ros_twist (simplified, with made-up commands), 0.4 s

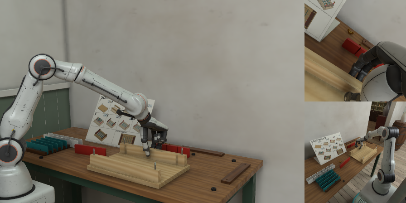R 600 -316 64, 3 2 -100, 100 -2 3, 35, tips 21 38 177, 34 95 178, 9 94 178, -14 58 85, -31 57 77. Base. Camera -674 -1200 558, 81 56 -16, 56 -83 -2

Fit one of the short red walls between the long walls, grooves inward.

twist: {linear: {x: 0.005, y: 0.000, z: 0.072}, angular: {x: 0.00, y: 0.00, z: 0.00}}
gripper: {position: 0.033}
thumb: {thumb_x: 0.000, thumb_y: 0.003, thumb_z: 0.000}
index: {index_x: 0.000, index_y: -0.007, index_z: 0.001}
middle: {middle_x: 0.000, middle_y: -0.003, middle_z: 0.000}
ring: {ring_x: 0.000, ring_y: -0.003, ring_z: 0.009}
little: {little_x: 0.000, little_y: -0.001, little_z: 0.009}
cmd_vel: {linear: {x: 0.000, y: 0.000}, angular: {z: 0.000}}
